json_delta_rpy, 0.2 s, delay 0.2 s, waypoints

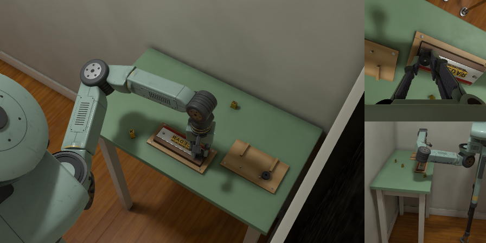R 617 -141 51, 0 -1 -100, -51 86 0, 25. Base. Camera 104 -564 1195, 40 39 -83, 68 -73 -2

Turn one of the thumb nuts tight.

{"arm": {"position": {"x": -0.6, "y": -0.3, "z": 0.8}, "rotation": {"roll": 0.0, "pitch": 0.0, "yaw": -10.4}, "grip": 0.12}}
